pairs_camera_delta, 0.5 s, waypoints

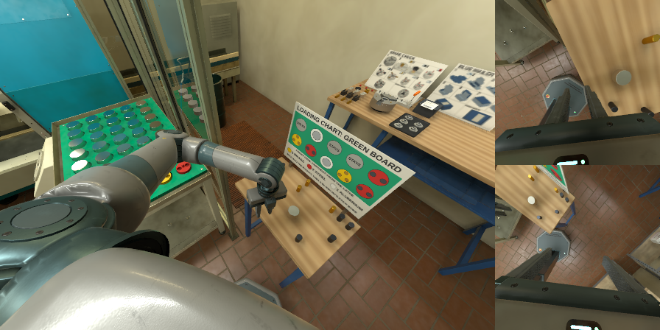R 444 161 228, 0 64 77, 91 32 -27, 128. L 65 188 689, 0 64 77, 95 -23 19, 38. Base. Head 25 50. Camera 763, 0 -64 -77

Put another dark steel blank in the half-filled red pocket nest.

R: position x=+1 y=+0 z=+0 rotation rx=+0.0 ry=-0.1 rz=+0.1 | L: position x=+127 y=+51 z=-36 rotation rx=+0.1 ry=+11.2 rz=+12.9 | base forward=+0 left=+0 turn_left=+0.0
